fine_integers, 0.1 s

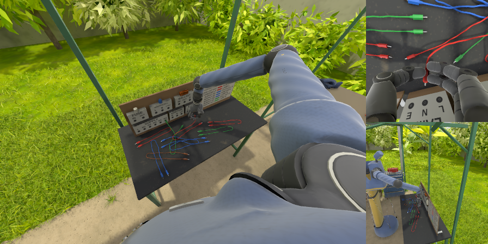R 776 -433 102, 4 -1 -100, 24 97 0, 1, tips 0 -14 159, 15 8 160, -15 11 161. Base. Head -23 49. Camera 130 -39 910, 60 -26 -76, -40 -92 0
77642,-43322,10170,3827,30772,-15,124,0,-1393,15914,1517,828,16047,-1517,1133,16072,0,0,0,-4065,8515

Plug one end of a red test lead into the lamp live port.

78369,-42720,11203,-628,30929,56,0,0,723,14383,1517,-877,14858,-1517,-723,14922,0,12,2,-4057,8513
